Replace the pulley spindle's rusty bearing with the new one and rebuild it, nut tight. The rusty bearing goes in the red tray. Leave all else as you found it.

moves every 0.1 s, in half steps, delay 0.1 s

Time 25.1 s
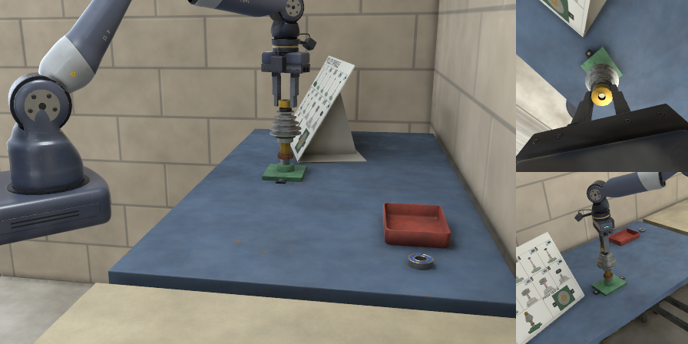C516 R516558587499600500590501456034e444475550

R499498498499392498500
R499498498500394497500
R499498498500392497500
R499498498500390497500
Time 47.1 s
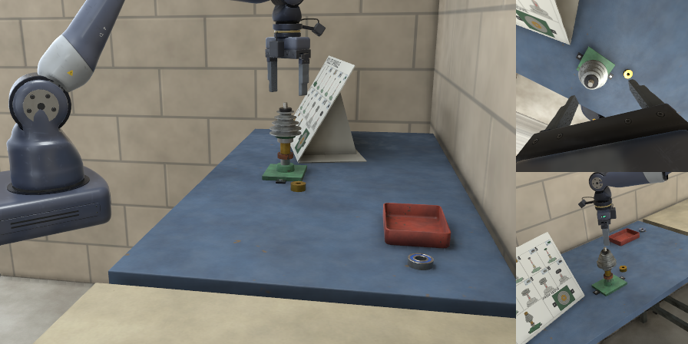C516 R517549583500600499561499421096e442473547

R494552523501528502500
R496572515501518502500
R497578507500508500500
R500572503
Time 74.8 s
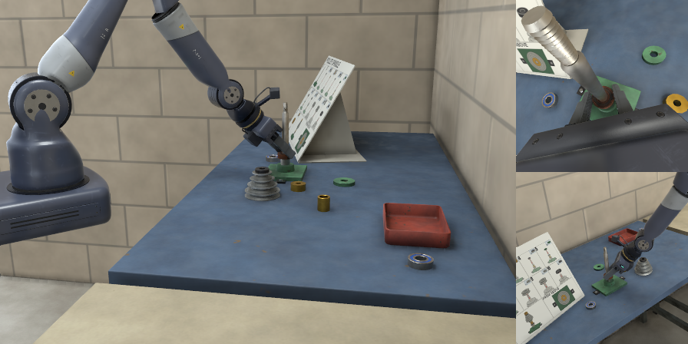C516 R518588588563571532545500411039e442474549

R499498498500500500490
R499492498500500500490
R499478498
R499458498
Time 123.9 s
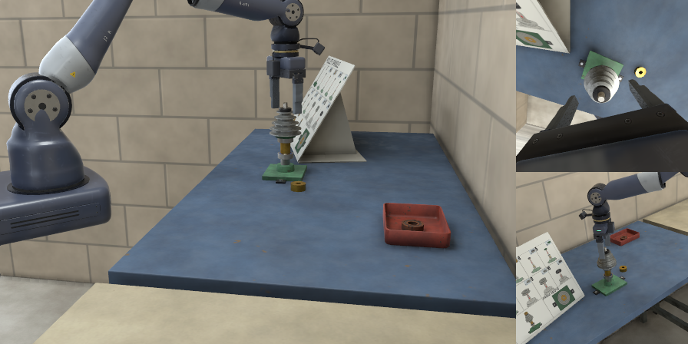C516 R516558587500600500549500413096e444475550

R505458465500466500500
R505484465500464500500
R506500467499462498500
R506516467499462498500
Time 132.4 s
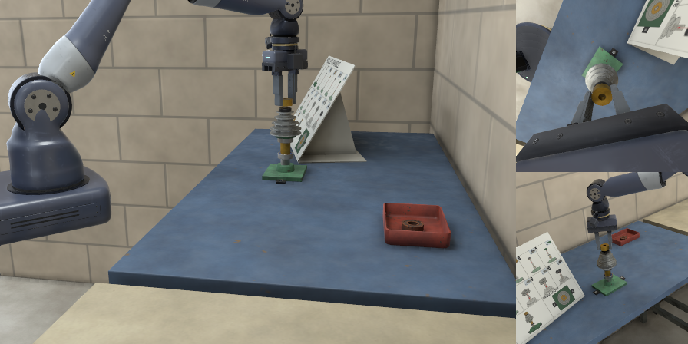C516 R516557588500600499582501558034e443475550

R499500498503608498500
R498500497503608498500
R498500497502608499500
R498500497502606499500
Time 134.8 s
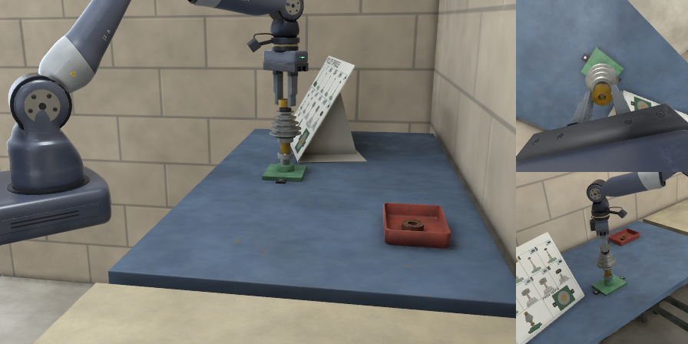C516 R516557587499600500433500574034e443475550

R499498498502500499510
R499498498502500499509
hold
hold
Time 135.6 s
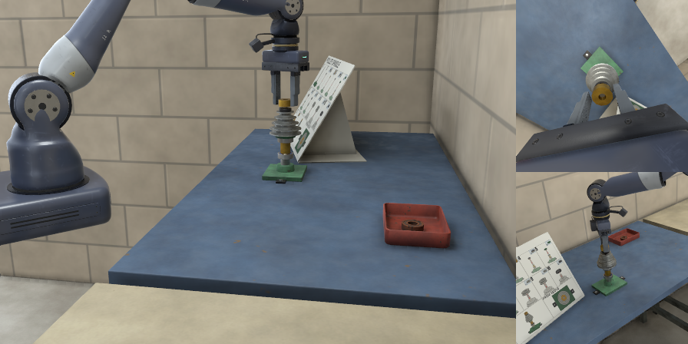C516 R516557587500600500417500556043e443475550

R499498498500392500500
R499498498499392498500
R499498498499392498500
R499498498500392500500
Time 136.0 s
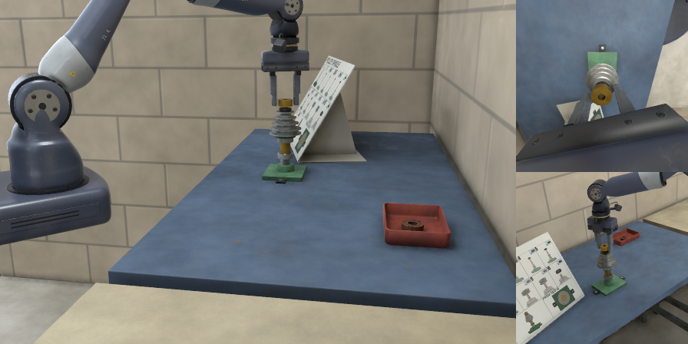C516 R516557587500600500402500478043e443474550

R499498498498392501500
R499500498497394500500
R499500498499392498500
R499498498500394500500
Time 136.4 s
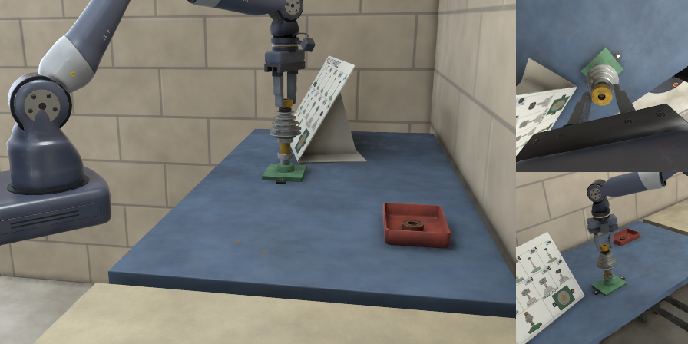C516 R516557587500600500441500419043e443475550

R499498498500394500500
R499498498500392500500
R499498498499392498500
R499498498499394498500
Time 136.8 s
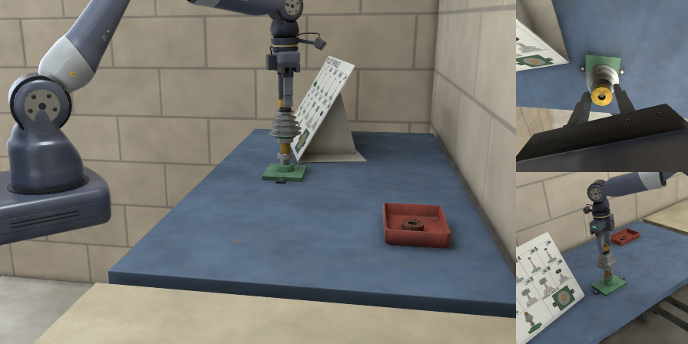C516 R516557587500600501530501404043e443475550

R497498500497394500500
R499498498497394500500
R499500498500392500500
R499500498500392500500
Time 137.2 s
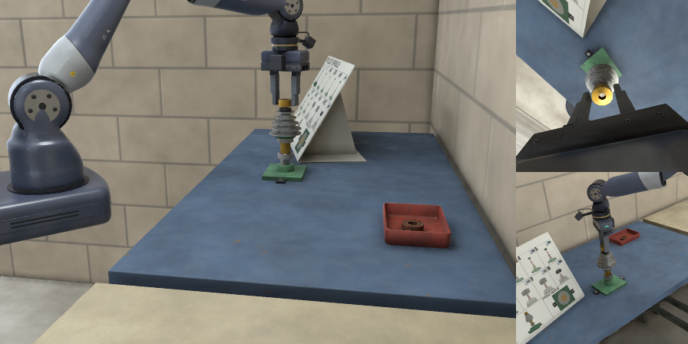C516 R516557588500600500590500456043e443475550

R499498498499392498500
R497498500499392498500
R497498500499392498500
R499498498499392498500
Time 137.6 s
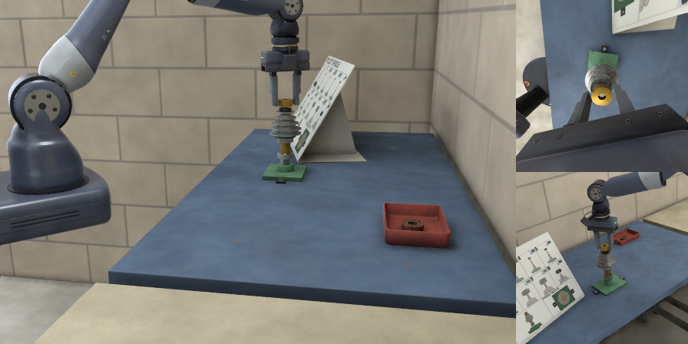C516 R516557588500600500596500526043e443475550

R499498498497392500500
R499498498498392501500
R499498498500390500500
R498498497500390500500
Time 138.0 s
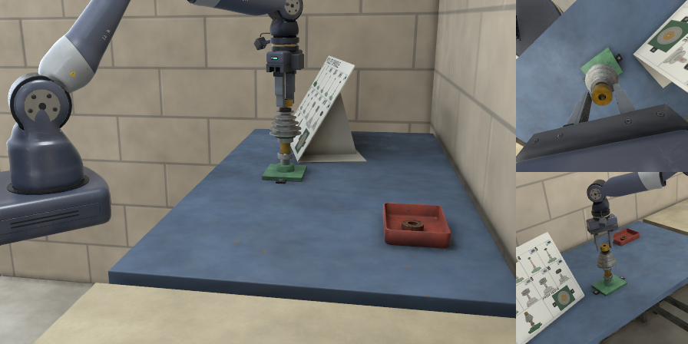C516 R516557588500600500538500593043e443475550

R498498497499418498500
R499500498499462498500
R499498498500490500500
R499498498
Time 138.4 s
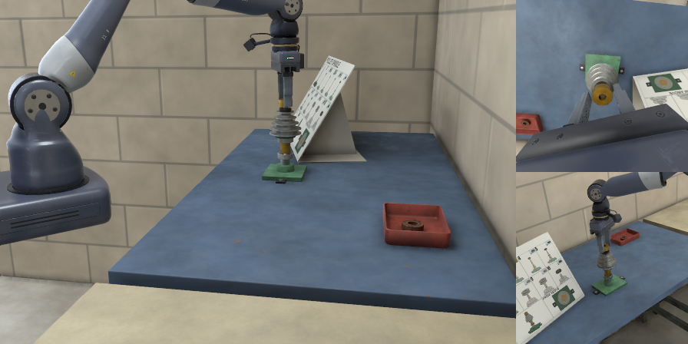C516 R516557587500600500480500598043e443475550

R499498498500500500460
R499500498500500500460
R499500498500500500460
R499498498
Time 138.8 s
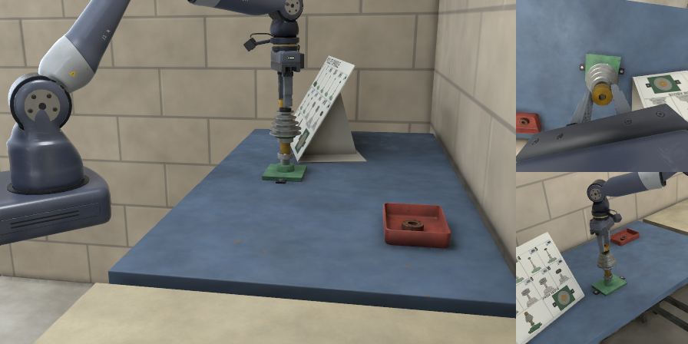C516 R516557587500600500479500598035e443475550

hold
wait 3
R499498498502546499500
R499498498502592499500
R499500498503606500500
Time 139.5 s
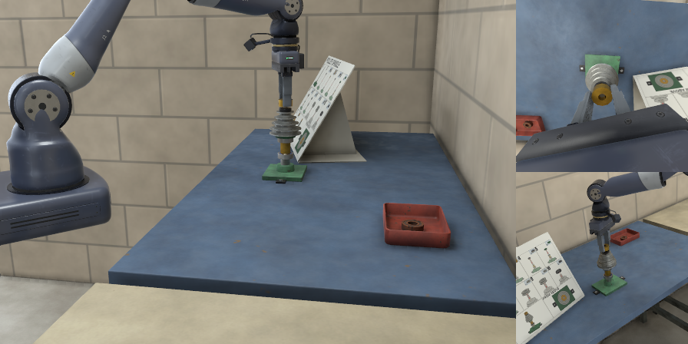C516 R516557587500600500493500600034e443475550

R499498498503608500500
R499498498503608500500
R499498498503608500500
R499498498502606499500
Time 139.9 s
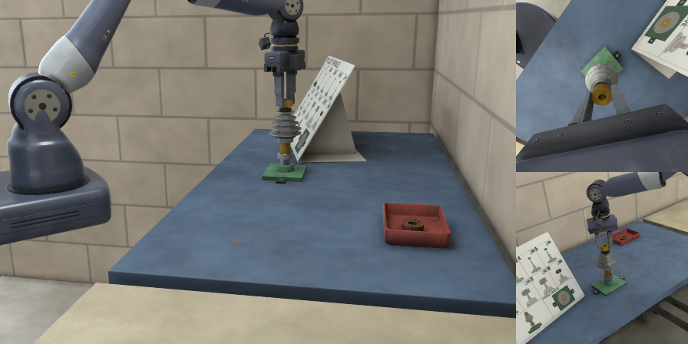C516 R516557588500600499568501573034e443475550

R499498498503610498500
R498498497503608498500
R498498497502608499500
R498498497502608499500
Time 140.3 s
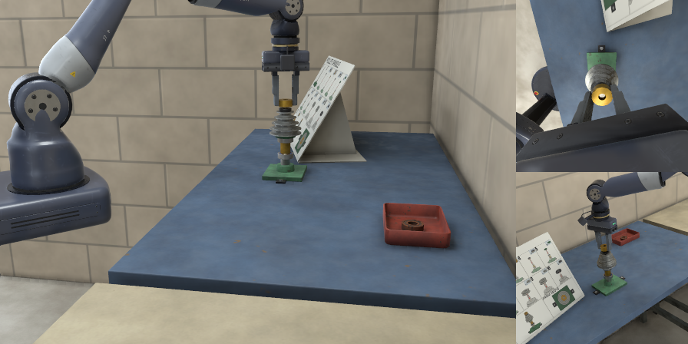C516 R516557588500600500600500500034e443475550

R498498497502606499500
R498498497502608499500
R498498497502608499500
R498498497502606499500
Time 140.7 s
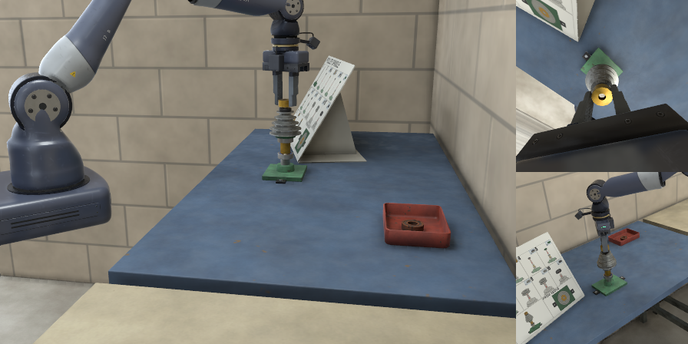C516 R516557588500600500568500426034e443475550

R496498498502608499500
R496498498502608499500
R496498498503608500500
R496498498503606500500
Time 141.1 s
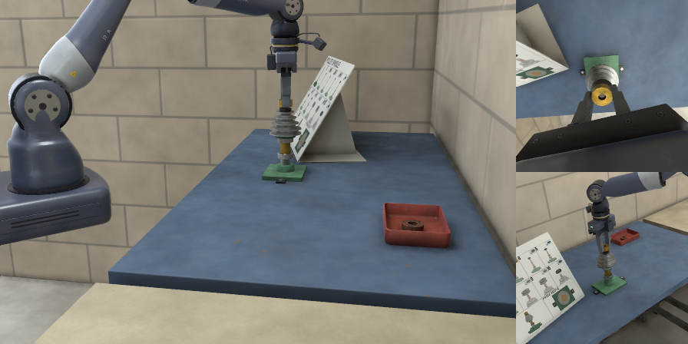C516 R516557587500600499492499400034e443475550

R497498500503606500500
R497498500503608500500
R497498500503606498500
R497498500503606498500
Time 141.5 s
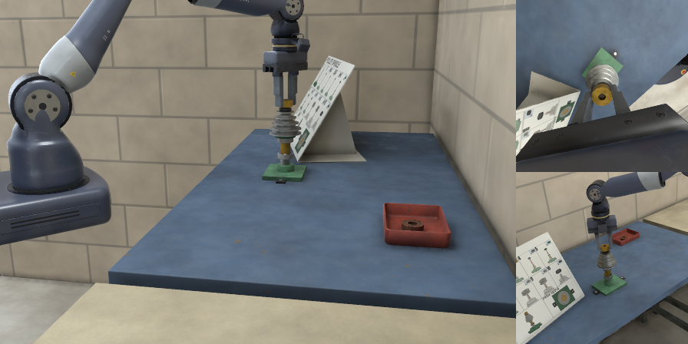C516 R516557587499600499422499438034e444475550

R497498500503608498500
R497498500503610498500
R497498500503608498500
R497498500502608499500
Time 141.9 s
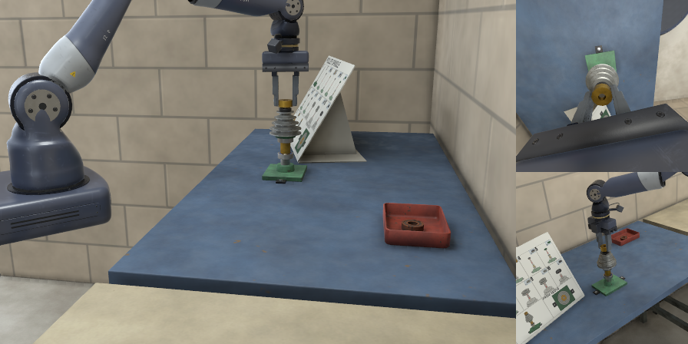C516 R516557587499600499401500515034e443475550

R499498498502600499500
R499498498502564499500
hold
hold
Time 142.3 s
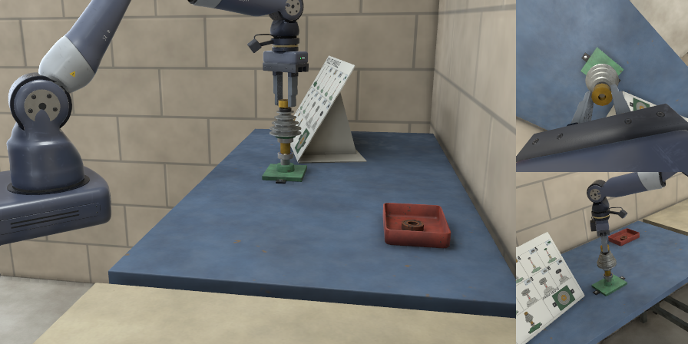C516 R516557587500600500432500574034e443475550

hold
R499498498502500499510
R499498498502500499509
hold
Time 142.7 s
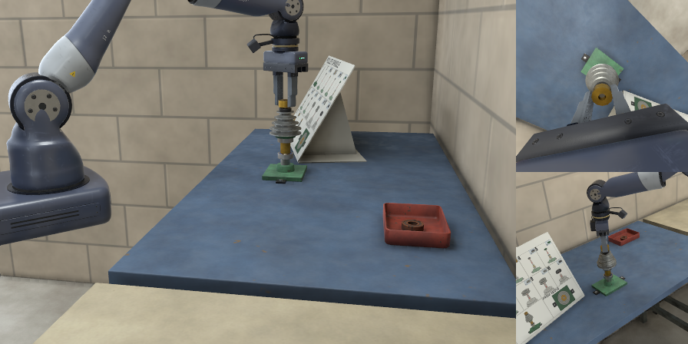C516 R516557587500600500433500574039e443475550

hold
R499498498500476500500
R499498498499432498500
R497500500499402498500
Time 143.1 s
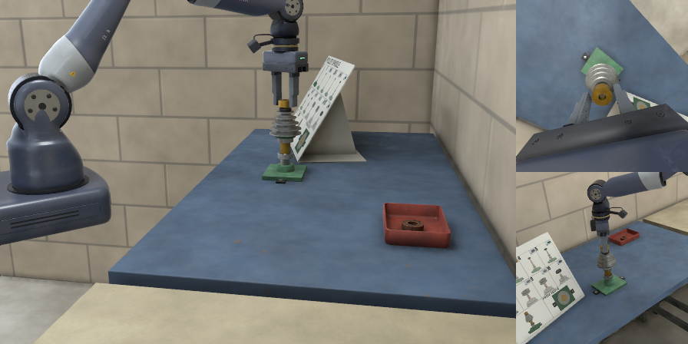C516 R516557587500600500428500569043e443475550

R497498500500394500500
R499498498500394500500
R499498498499394498500
R499498498499392498500
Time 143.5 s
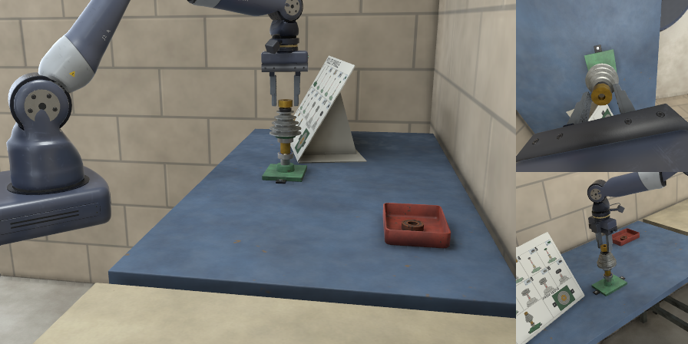C516 R516557587500600500400500499043e443475550

R499498498498390501500
R499498498498392501500
R499500498500392500500
R499498498499392498500
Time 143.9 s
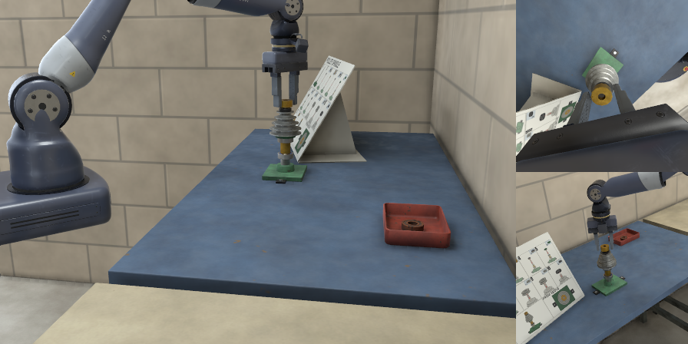C516 R516557587500600500433500426043e443475550

R499498498499394498500
R497498500500392500500
R499498498500394500500
R499498498499392498500
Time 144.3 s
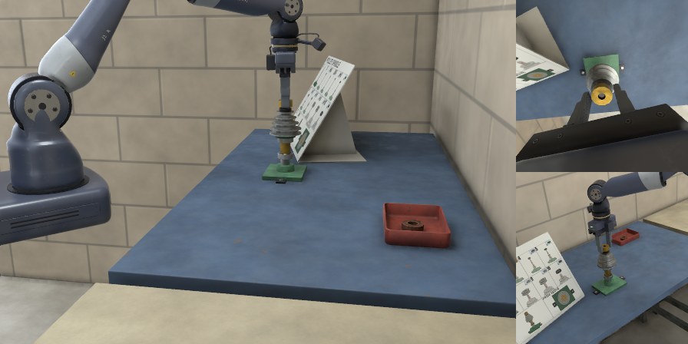C516 R516557588500600500509500400043e443475550

R499500498499392498500
R499498498497392500500
R499498498497392500500
R499498498500392500500
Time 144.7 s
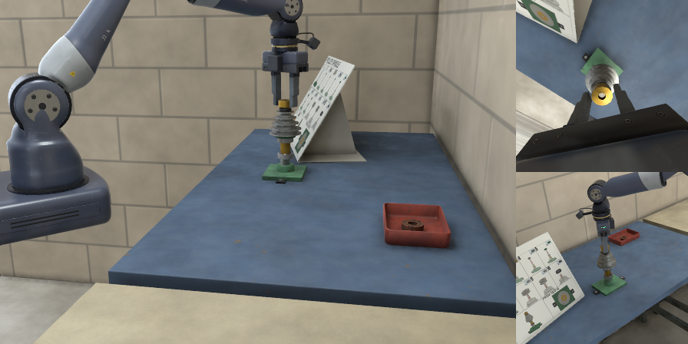C516 R516557587500600500579500438043e443475550

R499500498500392500500
R499498498499392498500
R497498500499392498500
R499498498499392498500
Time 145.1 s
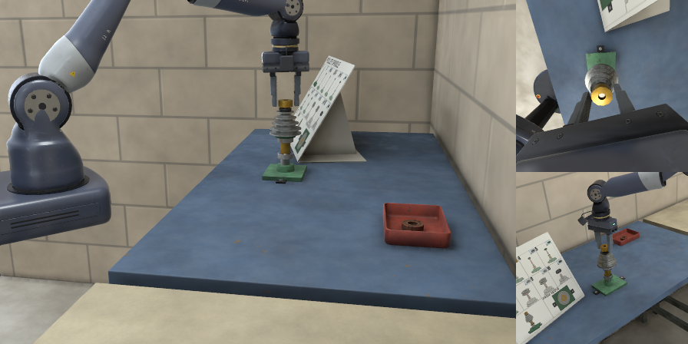C516 R516557587500600500599500516043e443475550

R499498498497394500500
R499498498497392500500
R499500498500394500500
R499500498500392500500
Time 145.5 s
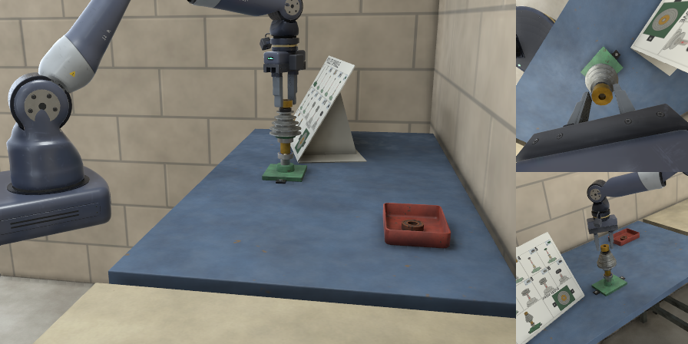C516 R516557588500600500555500583043e443475550

R499498498500392500500
R497498500500418500500
R499498498500460500500
R499498498
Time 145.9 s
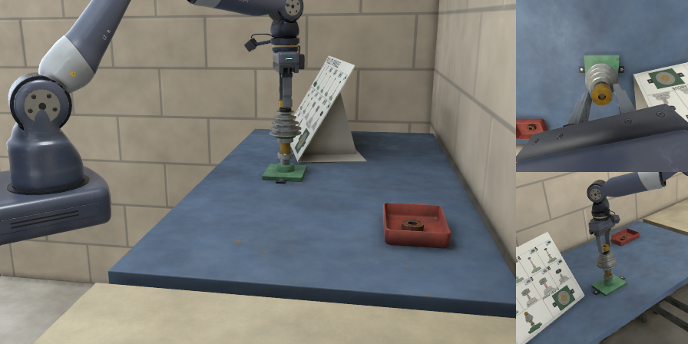C516 R516557588500600500483500599043e443475550

hold
R499498498500502500460
R499498498500500500460
R499500498500500500460
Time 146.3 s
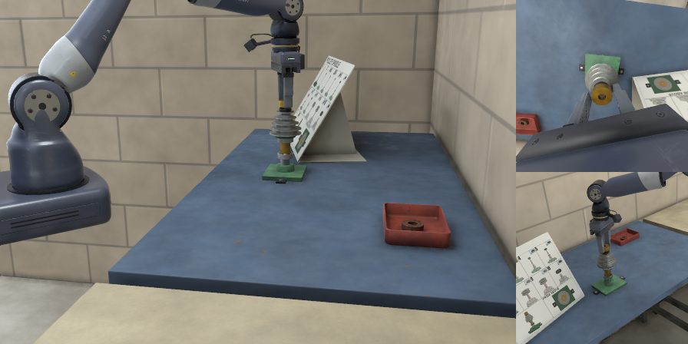C516 R516557588500600500479500598040e443475550

hold
hold
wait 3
R499500498500546500500
R499500498502592499500
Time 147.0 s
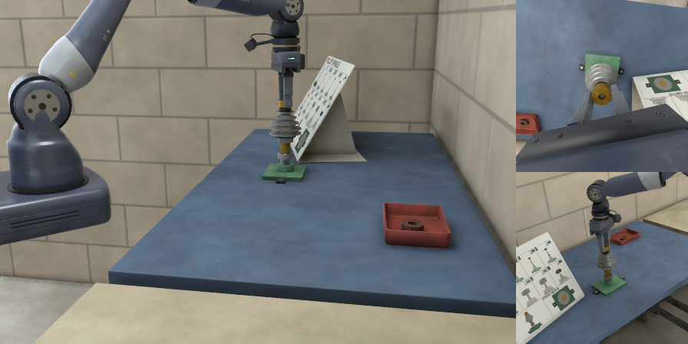C516 R516557588500600500479500598034e443475550

R499500498502604499500
R499500498502606499500
R499500498502608499500
R499500498503608500500
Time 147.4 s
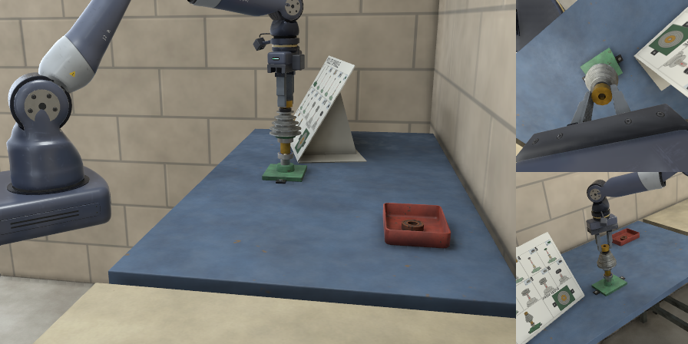C516 R516557587500600500552500586034e443475550

R499500498503608500500
R499500498502606499500
R499500498502610499500
R499500498502608499500
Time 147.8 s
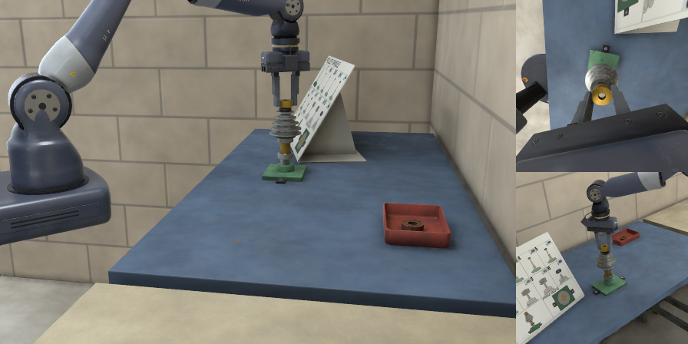C516 R516557587500600499598500521034e443475550

R499500498502608499500
R499500498503608498500
R499500498503608498500
R499500498502606499500
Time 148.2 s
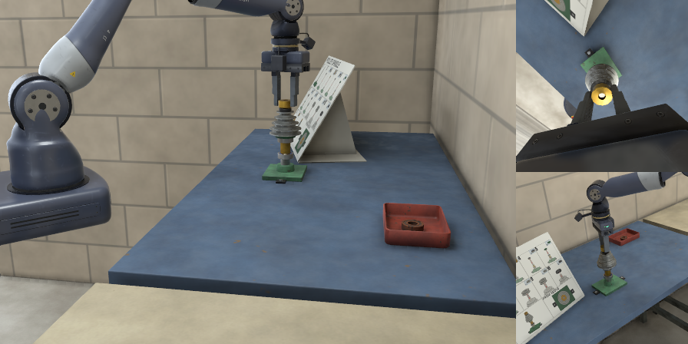C516 R516557587500600500581500442034e443475550

R499500498502608499500
R499500498502608499500
R499500498503608500500
R499500498503606500500
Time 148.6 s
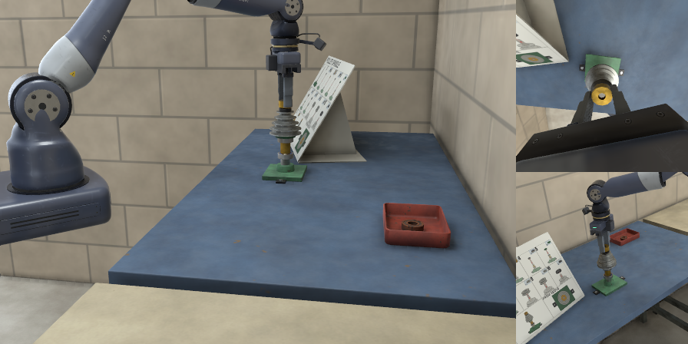C516 R516557587500600499513500401034e443475550

R499500498502608499500
R499500498502608499500
R499500498503606498500
R499500498503606498500
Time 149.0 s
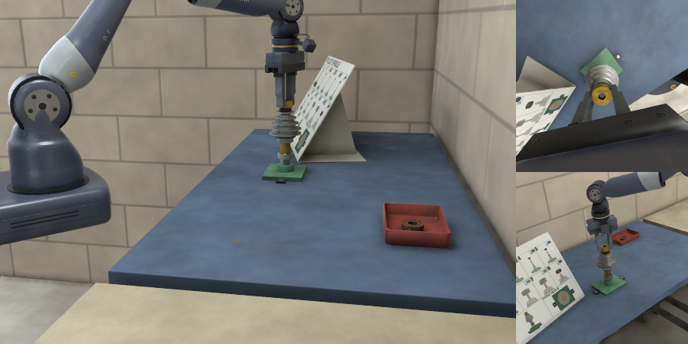C516 R516557588499600499436499423034e444475550

R499500498503608498500
R499500498503608498500
R499500498503608498500
R499500498502608499500
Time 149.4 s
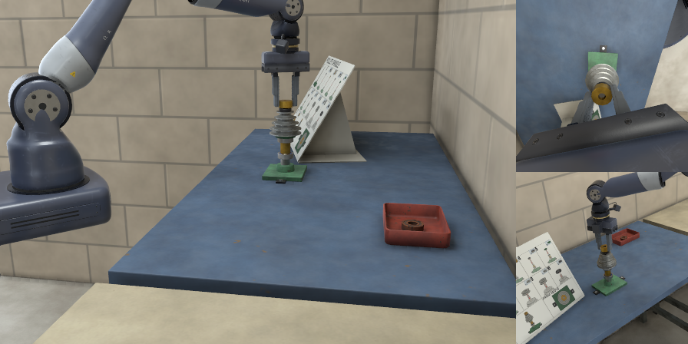C516 R516558588499600499401499484034e444475550

R499500498502608499500
R499500498502602499500
R499498498502564499500
hold
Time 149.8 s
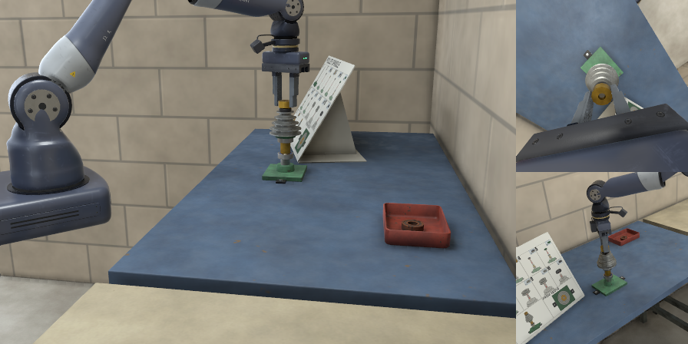C516 R516558588499600500426500567034e444475550

hold
hold
R499498498502500499510
R499498498502500499509
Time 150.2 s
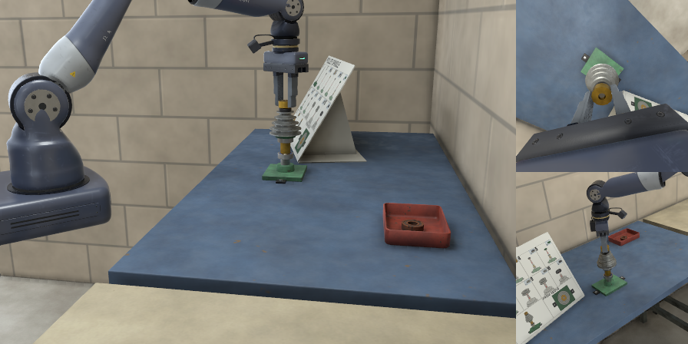C516 R516558588499600500433500574034e444475550

hold
hold
R499498498500476500500
R499498498499432498500
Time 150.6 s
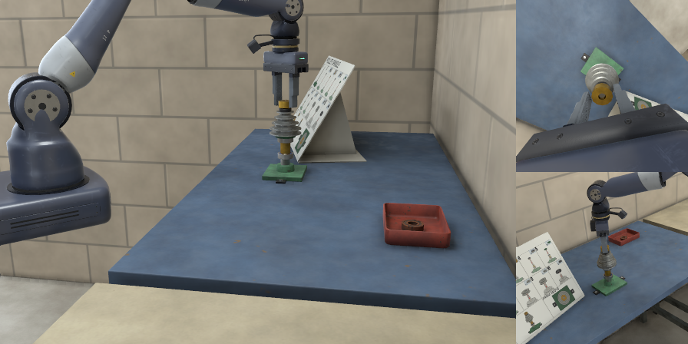C516 R516558587500600500433500574043e443475550

R497500500499402498500
R497498500500394500500
R499498498500392500500
R499498498499392498500
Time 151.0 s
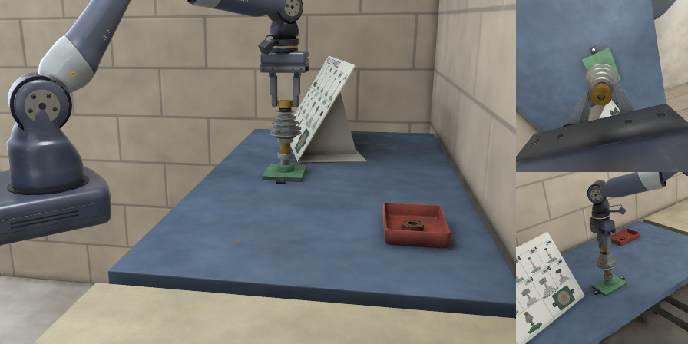C516 R516558588500600500402500519043e443475550

R499498498499394498500
R499498498500394500500
R499500498498392501500
R499500498497392500500
